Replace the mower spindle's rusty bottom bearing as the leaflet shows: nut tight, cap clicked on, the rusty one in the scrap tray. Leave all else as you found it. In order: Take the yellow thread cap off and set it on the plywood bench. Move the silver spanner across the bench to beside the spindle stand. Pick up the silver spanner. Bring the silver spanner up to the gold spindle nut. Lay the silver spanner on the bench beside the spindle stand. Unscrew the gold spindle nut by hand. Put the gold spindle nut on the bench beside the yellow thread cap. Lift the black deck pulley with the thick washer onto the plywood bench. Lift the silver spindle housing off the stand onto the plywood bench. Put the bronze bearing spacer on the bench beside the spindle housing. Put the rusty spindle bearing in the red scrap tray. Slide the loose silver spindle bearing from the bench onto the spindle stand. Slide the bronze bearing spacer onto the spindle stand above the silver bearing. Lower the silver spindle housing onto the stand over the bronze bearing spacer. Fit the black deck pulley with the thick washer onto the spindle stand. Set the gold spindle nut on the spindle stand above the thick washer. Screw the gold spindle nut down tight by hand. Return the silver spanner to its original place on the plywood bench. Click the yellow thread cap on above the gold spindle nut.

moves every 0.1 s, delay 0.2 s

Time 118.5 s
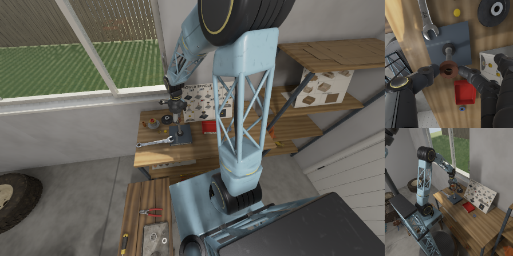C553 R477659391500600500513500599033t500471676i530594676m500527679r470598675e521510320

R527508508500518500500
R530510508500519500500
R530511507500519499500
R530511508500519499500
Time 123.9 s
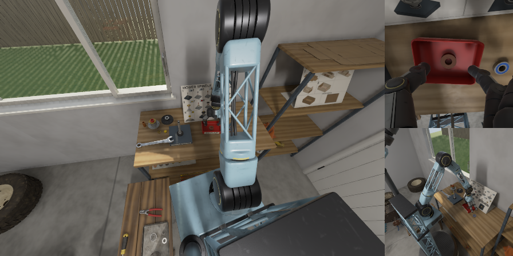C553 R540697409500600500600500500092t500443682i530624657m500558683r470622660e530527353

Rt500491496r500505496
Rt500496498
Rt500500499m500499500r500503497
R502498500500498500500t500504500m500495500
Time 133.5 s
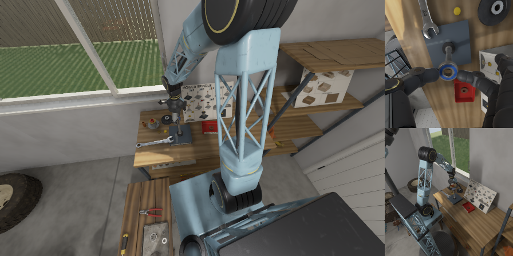C553 R476661391501600499512500599031t500471658i530595676m500525660r470597676e522511323

R500502500501500500500
R500505500502500501500
R500509500502500501500
R500511500
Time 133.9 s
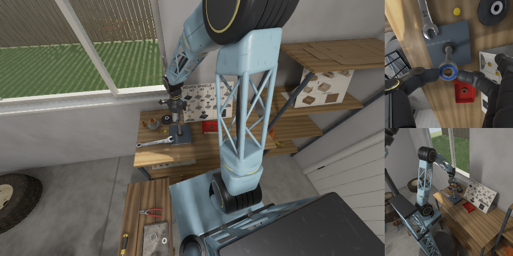C553 R476662391500600501512499599031t500471658i530595676m500525660r470597676e522511323

R500512500e500504510
R500512500
R501515500
R500518500
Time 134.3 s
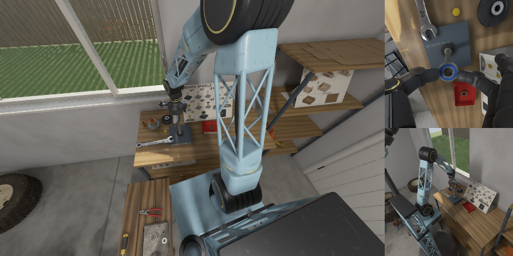C553 R477666391500600502512498599030t500471658i530595676m500525660r470597676e522512327

R499521500500500496500
R498524500499500489500e475515521
R497526500498500483500
R497527500498500480500
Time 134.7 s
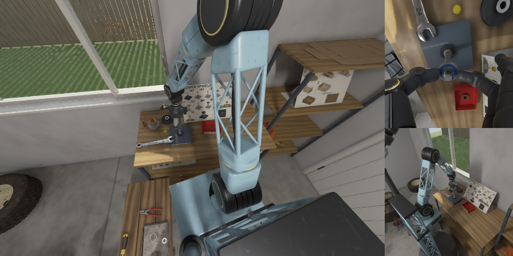C553 R476673391501600502512498599030t500471658i530595676m500524660r470597676e519515331

R497527500498501480500
R497527500499501480500
R498527500499500483500
R498527500499499488500
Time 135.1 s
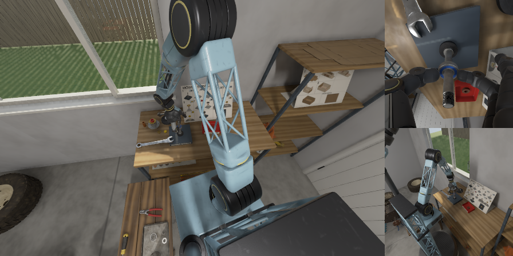C553 R476684392526596498512499599030t500471658i530595676m500525660r470597676e503524340

R499524500
R500520500500500498500
R500512499
hold
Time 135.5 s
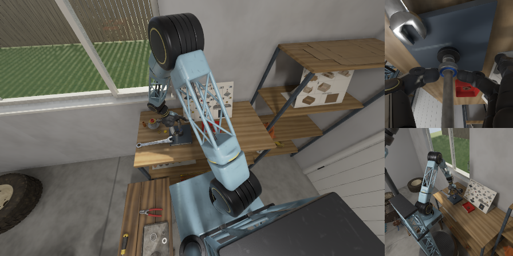C553 R476695391543590496512499599030t500471658i530595676m500525660r470597676e488535347

hold
hold
R500500500t500505498m500492497r500499500
Rt500502499m500497499
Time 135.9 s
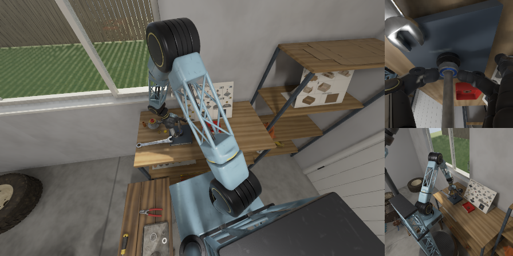C553 R476698391543590496512498599030t500471658i530595676m500525660r470597676e487537348

Rt500499500m500501500r500501500
Rr500501500
Rt500498500
R500498500t500498500m500502500
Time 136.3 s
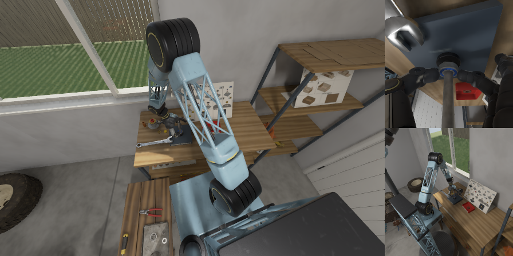C553 R476698391543590496512498599031t500471658i530595676m500525660r470597676e487537348

R500488500t500496500m500504500
R500476500t500494500i500511494m500508500r500510494
R500464500t500494500i500519489r500516491e517480485
R500458500t500496500i500520488r500516490e520477482
R500454500i500518488r500514490e520477479
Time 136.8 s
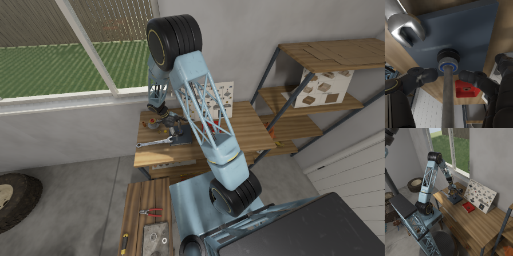C553 R476691391543590497512498599041t500467658i530600674m500531660r470601673e490532344

R501453500i500511491r500511491
R500454500i500508494r500513489
R499456501
R494463502500500500500i500503498r500505496
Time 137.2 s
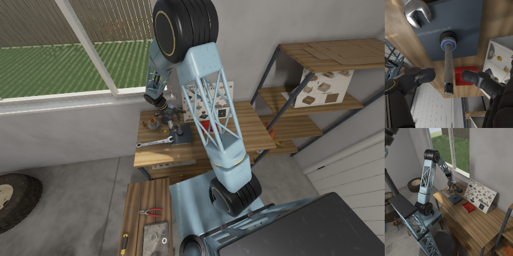C553 R476672391542591497512498599047t500464658i530621660m500534660r470616664e499522335

R487474505500500501500r500505496
R473495510500500504500
R460514513500500506500
R453524515500500507500
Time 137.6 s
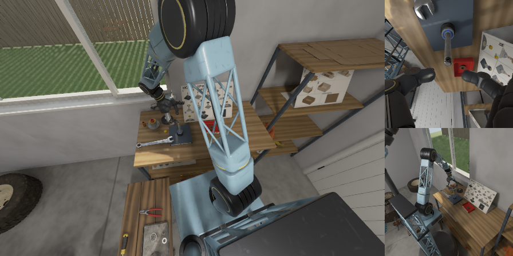C553 R473659392541591497512497599047t500464658i530625657m500534660r470622659e501519330

R452525515500500508500
R453524515501500509500
R454524516501500509500
R453524515501500509500e486522522
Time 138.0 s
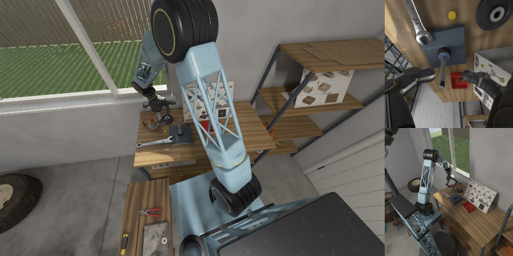C553 R456667398533594497512499599047t500464658i530624657m500534660r470623658e495526338

R453524516501500509500
R454524516501500509500
R453524516502500510500
R453524515502500510500
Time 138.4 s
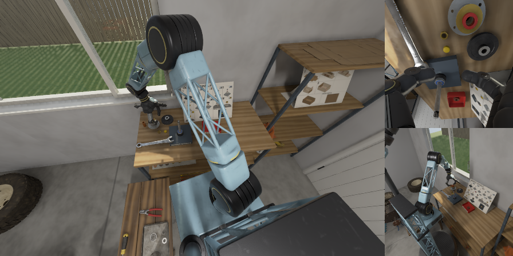C553 R436677404522597498512500599047t500464658i530624657m500534660r470623658e487536347

R453523515501500509500
R454523515501500509500
R457522515501500509500
R466518511501500508500
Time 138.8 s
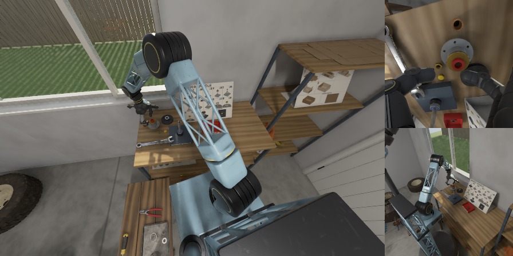C553 R416686411511599499512500599047t500464658i530624657m500534660r470623658e480547354

R475513509501500506500
R487506505
R496502502
hold
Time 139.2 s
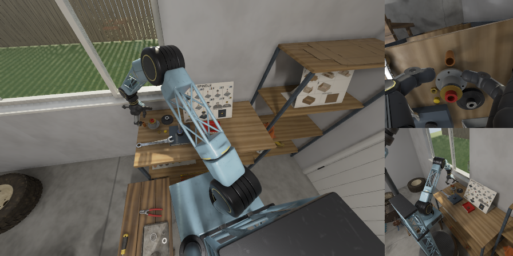C553 R401694416501600499512501599047t500464658i530624657m500534660r470623658e474557360

hold
R501509500501500501500t500501500m500498500
R502517499t500500501m500499500
R502522499t500503500i500499501m500493498r500500499
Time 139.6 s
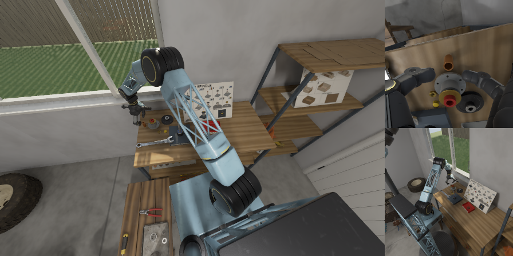C553 R400694416501600500512500599047t500464658i530624657m500534660r470623658e474557360

R501520500t500501500i500500499m500498500r500502498
R501517499t500503500m500499500r500502498
R500512499t500506498i500499501m500493498r500502498e500507505
R500506500t500502500i500503497m500501500r500505496
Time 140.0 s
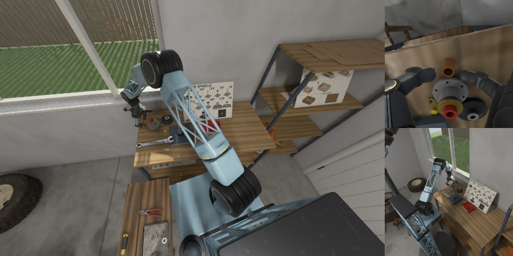C553 R401702416500600500512500599041t500465658i530624658m500529659r470621660e473561361

Ri500503497
Ri500504496
Ri500505496r500503497
Rt500502500i500505496m500498500r500501499
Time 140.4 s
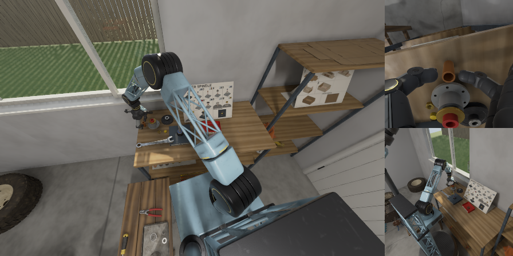C553 R401705416500600500512500599037t500468658i530621660m500529659r470622659e473563362

Rt500506500m500495500
Rr500502498
Rm500495500
Rt500503500m500495500
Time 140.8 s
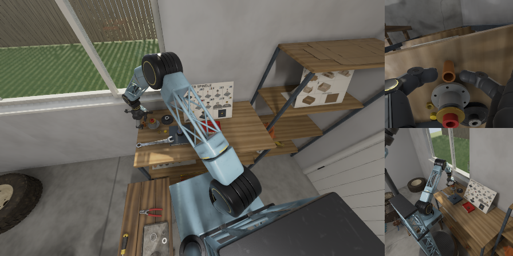C553 R401705416500600500512500599036t500469658i530624658m500529660r470622659e473563362

hold
Rt500503499m500495500
Rt500503499m500495500
Rt500503500
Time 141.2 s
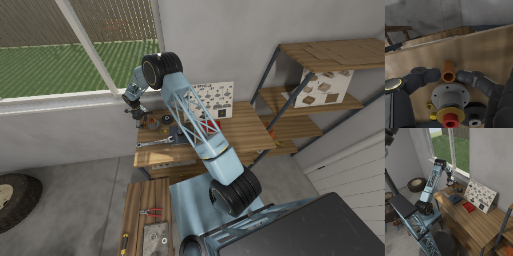C553 R401705416500600500512500599025t500474658i530623658m500522660r470622660e473563362

Rt500504500m500499500
Rt500500499m500498499
Rt500502498i500499501m500494497r500500499
Rt500503497i500494505m500490495r500496504
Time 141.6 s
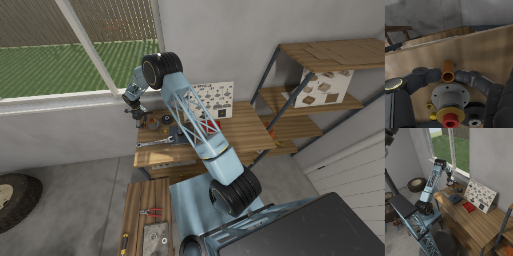C553 R401705416500600500512500599020t500476658i530623658m500520660r470622660e473563363

Rt500504498i500491508r500492506
R500499500t500506498i500491507m500491496r500492506
R500498500i500492506r500492506
R500497500i500494504r500492505
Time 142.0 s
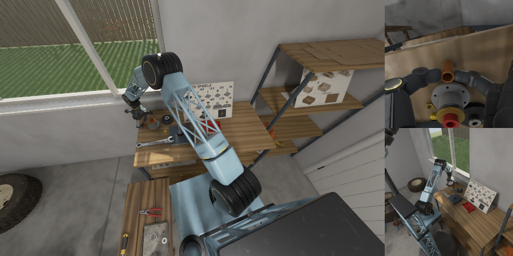C553 R401705416500600500512500599018t500476657i530615665m500517659r470614666e473563362

R500496500i500497502r500494504
R500495500m500491496r500497502
R500493500r500495502
R500490500r500497502
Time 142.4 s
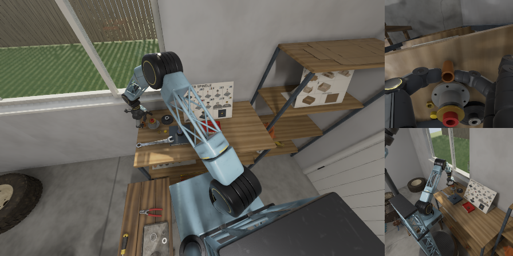C553 R401704416500600500512500599018t500477657i530606672m500518659r470607671e473562362

R500482500
R501473500r500496502
R505465498r500498501
R511461496
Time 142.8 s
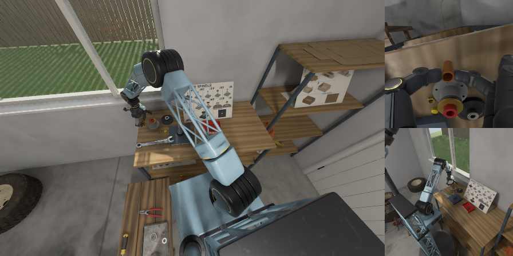C553 R401697416500600501512499599018t500477657i530605672m500518659r470603673e475558360

R525463492r500499500
R539468487
R548473484
R549476484r500497501
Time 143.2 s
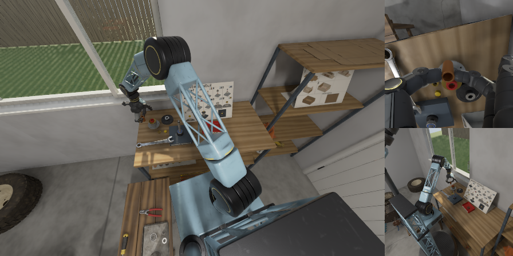C553 R410683413500600501512499599018t500477657i530605672m500518659r470600674e484544354

R550477484r500496502
R550477484
R550477483e535471480
R550477483
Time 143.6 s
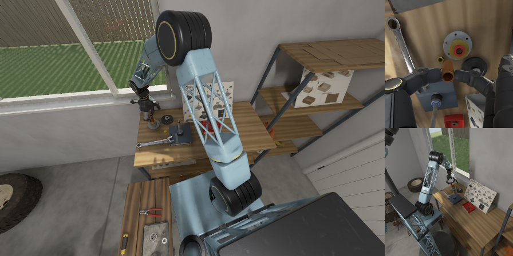C553 R431673406499600501512499599018t500477657i530605672m500518659r470597676e498530346

R550477484499500499500
R550477484
R550477484
R550477485
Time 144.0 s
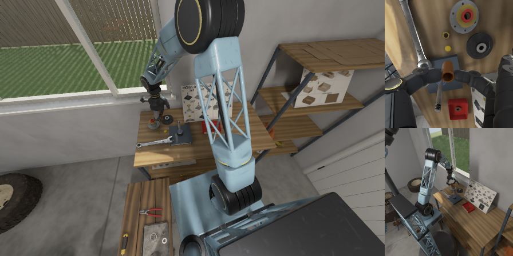C553 R449665400499600501512499599018t500477657i530605672m500518659r470596676e508521338

R549477485
R546480485
R533492489
R520504494
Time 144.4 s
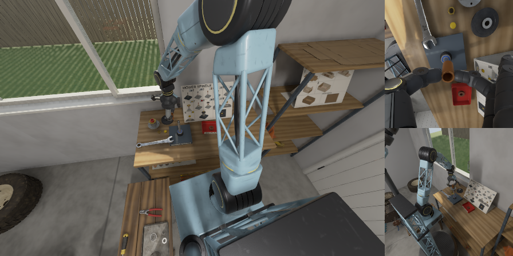C553 R471655393499600501512499599018t500477657i530605672m500518659r470596676e523510321

R508508498
hold
R500499500500500499500
hold
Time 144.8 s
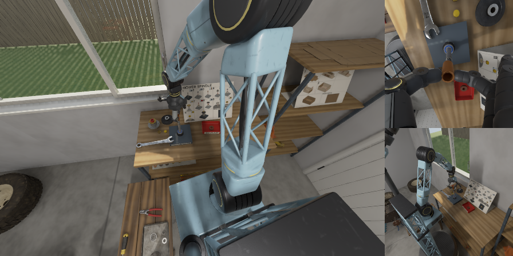C553 R476656391500600500512500599018t500477657i530605672m500518659r470596676e525509320

hold
R501503501
R501506502500500501500
R501510503
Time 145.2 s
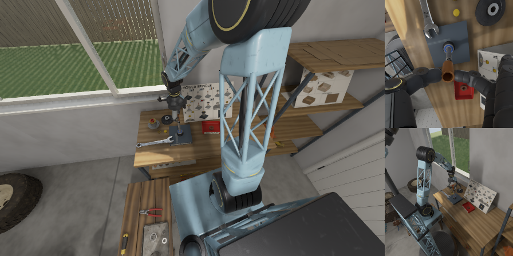C553 R476656391500600500512500599018t500477657i530605672m500518659r470596676e524509320

R500510502
R500511500
R500511499
R500513499
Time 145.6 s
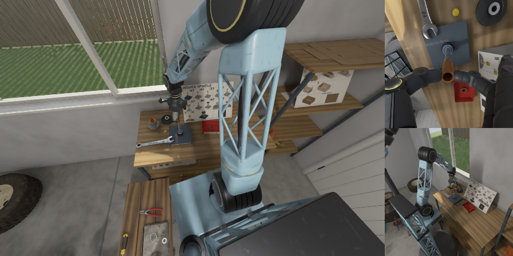C553 R476660392499600500512500599018t500477657i530605672m500518659r470596676e524510323

R500514500
R500519500
R500524500
R500527500
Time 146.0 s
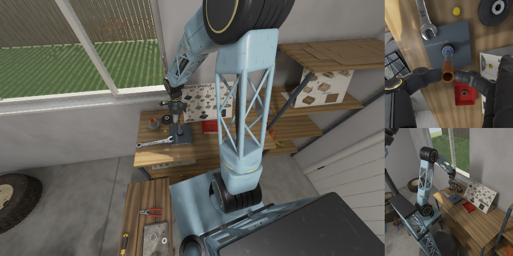C553 R477667392500600500512500599018t500477657i530605672m500518659r470596676e522513328

R500527500
R500527500
R499526500
R500526500
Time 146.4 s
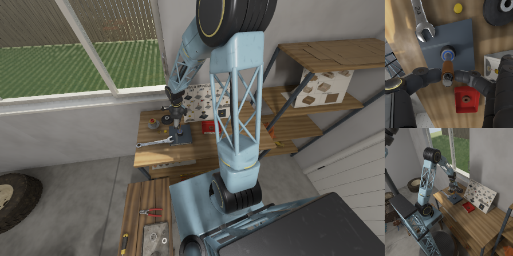C553 R477678392500600500512500599018t500477657i530605672m500518659r470596676e519517335

R500525500e495512519
R499521500e496511516
R500514500e496508511
R500506500e497503504
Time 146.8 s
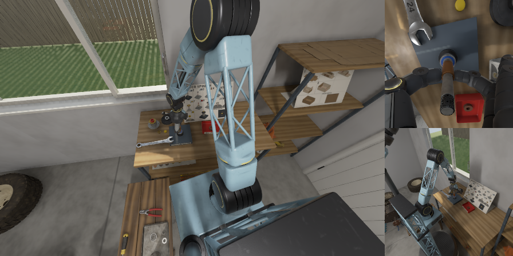C553 R477688392500600500512500599018t500477657i530605672m500518659r470596676e516522343

Re499501501
hold
hold
hold
Rt500504499i500501499m500495498r500499500
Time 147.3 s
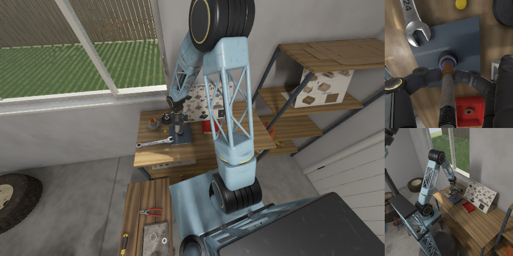C553 R477690392500600500512500599018t500477657i530605672m500518659r470596676e515523344

R499500500500499500500t500501500i500501500m500499500r500499500
Rt500499500i500501500m500501500r500501500
Rr500501500
Rt500499500
R500499500t500499500m500501500
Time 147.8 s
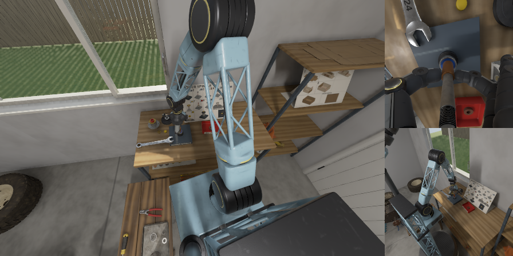C553 R477690392499600500511500599020t500475658i530606672m500519660r470596676e515523344

R501491500t500495500m500504500
R501482500t500491501i500509494m500510500r500513493
R501478500t500490500i500515489m500511500r500517490
R500480500t500495500i500512492m500508500r500516490
R499488500r500514490
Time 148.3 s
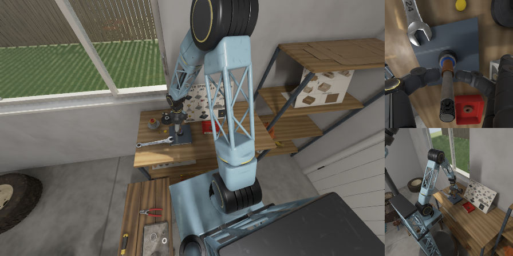C553 R477685392499600501512499599032t500470658i530608670m500525660r470602673e518520340

Rt500501500i500506495m500501500r500513490
R500500500499501500500i500508493r500510492
Ri500507494r500506495
hold
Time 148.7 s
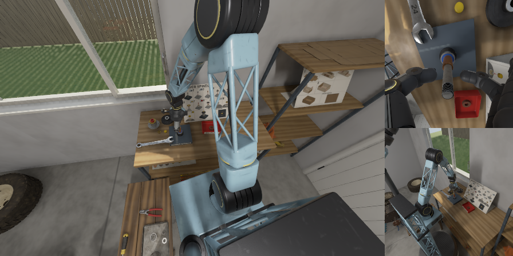C553 R477681392499600501511499599041t500467658i530617663m500531660r470618662e519518338

hold
Rt500493507i500496503m500507507r500496503
Rt500477517i500485511m500525517r500485511
Rt500456520i500474517m500546519r500475517
